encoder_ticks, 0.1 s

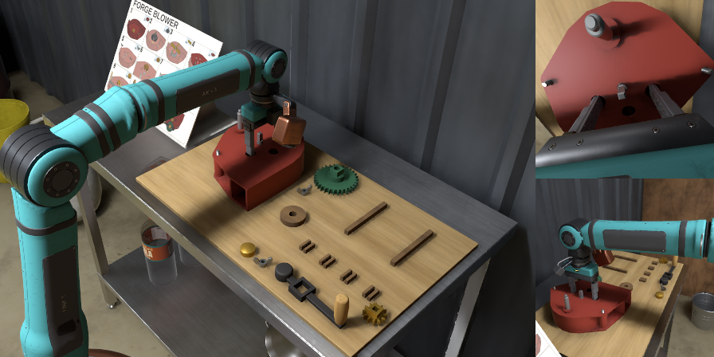R joints -13 5 91 0 84 93, 689 152 91, -1 0 -100, 98 18 -1, 83. Base. Camera 47 -880 959, 42 66 -63, 84 -54 0
1894,2102,3084,2051,3008,3107,83,0,0,2048

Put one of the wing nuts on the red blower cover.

1901,2095,3052,2050,3048,3089,83,0,0,2048
